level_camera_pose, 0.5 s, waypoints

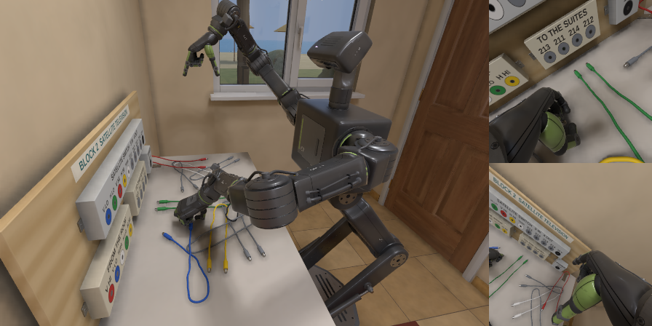R -156 117 955, 0 100 0, -98 0 -21, 72, tips 15 -12 123, 15 105 124, 6 44 75, -10 40 66, -21 39 60. L -168 572 679, -2 98 21, 100 0 9, 11, tips 17 -29 107, 17 -65 108, 7 -44 71, -10 -41 62, -22 -40 56. Base. Camera 574, 1 45 89, 100 -3 0
R461529489500600500402500479072t500500500i500500500m500500500r500500500l500500500 L458643420498598521600500509011t500500500i500500500m500500500r500500500l500500500 B500500500

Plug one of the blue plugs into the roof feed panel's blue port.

Rr500501500l501500500 L461635417497591541600500509010i500501500m500500502r500500503l500500503
